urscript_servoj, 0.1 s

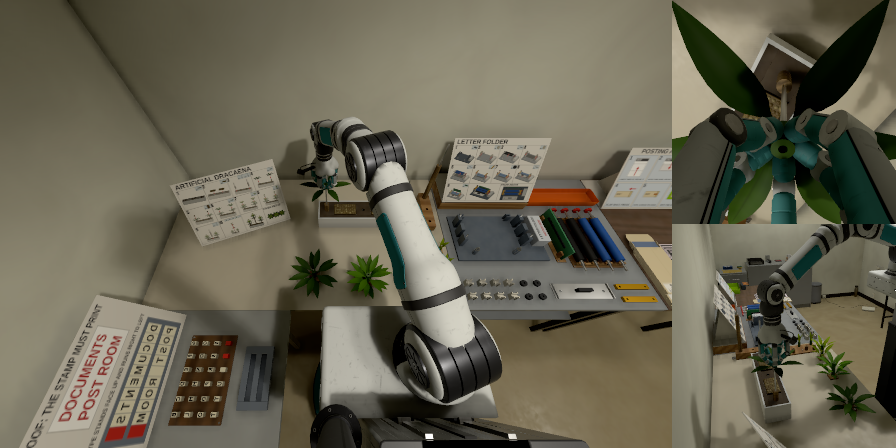R joints -19 64 59 0 56 43, 714 229 254, -1 0 -100, 91 -41 -1, 11, tips 0 -14 146, 13 -4 146, 8 10 146, -8 11 146, -14 -5 146. Torso joints 866. Base. Head 0 57. Camera 13 189 1048, 54 0 -84, 0 -100 0
servoj([-0.3344, 1.1246, 1.0378, 0.0046, 0.9851, 0.7539])
rq_move(237)
set_thumb([0.000, -0.014, 0.146])
set_index([0.013, -0.004, 0.146])
set_middle([0.008, 0.010, 0.146])
set_ring([-0.008, 0.011, 0.146])
set_little([-0.014, -0.005, 0.146])
set_torso([0.866])
set_base([0.000, 0.000, 0.0000])
set_head([-0.0008, 1.0004])

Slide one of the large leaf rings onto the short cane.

servoj([-0.3345, 1.2005, 0.9995, 0.0048, 0.9495, 0.7537])
rq_move(255)
set_thumb([0.000, -0.005, 0.141])
set_index([0.000, -0.002, 0.139])
set_middle([-0.002, 0.000, 0.138])
set_ring([0.001, 0.001, 0.138])
set_little([-0.002, -0.002, 0.139])
set_base([0.000, 0.000, 0.0005])
